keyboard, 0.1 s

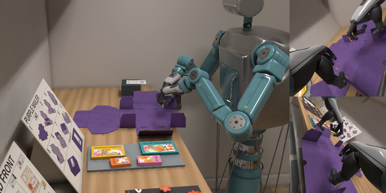R 124 546 1574, -18 97 -19, -67 -26 -70, 33, tips 16 14 109, 15 80 109, 6 44 74. L 114 534 1424, -14 98 16, 90 19 -38, 33, tips 16 -14 109, 16 -80 110, 6 -44 74. Base. Camera 627, 1 32 95, 100 -2 0

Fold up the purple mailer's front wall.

R> d1 f2 s2 L> a1 s3 q2 l1 x1
